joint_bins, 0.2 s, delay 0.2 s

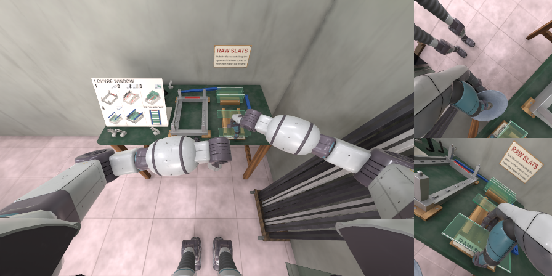R joints 55 47 -71 104 26 -61 61, 668 -176 34, 0 0 -100, 100 6 0, 70, tips 22 12 154, 33 102 155, 9 102 154. L joints 54 27 -81 122 31 -93 -112, 481 -59 79, 78 -25 -57, 55 -18 82, 0, tips 22 -49 152, 33 -67 154, 10 -67 154. Torso joints 556. Base. Head 0 54. Camera 118 0 726, 58 0 -81, 0 -100 0

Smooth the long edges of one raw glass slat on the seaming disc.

127 127 130 131 126 120 135 117 128 128 128 128 128 128 128 128 128 128 128 128 128 128 128 128 0 128 128 128 128 128 128 128 128 128 128 128 128 128 128 128
